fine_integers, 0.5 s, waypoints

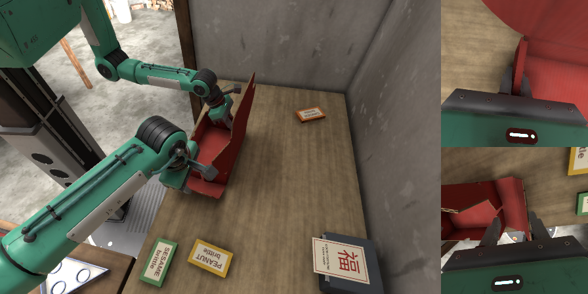R 419 -189 124, 10 18 -98, -27 -94 -20, 54. L 524 104 24, 49 -12 -86, -25 -97 0, 10. Base. Camera 534 -483 633, -7 62 -78, 100 7 -3
41881,-18862,12438,-29185,4120,-1151,5426,52415,10425,2375,29506,-3754,7967,973,0,0,0

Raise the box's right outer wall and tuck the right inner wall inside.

40788,-27810,8367,-27759,3430,-3663,5425,52428,10513,1591,29476,-3709,8108,958,-5,20,3
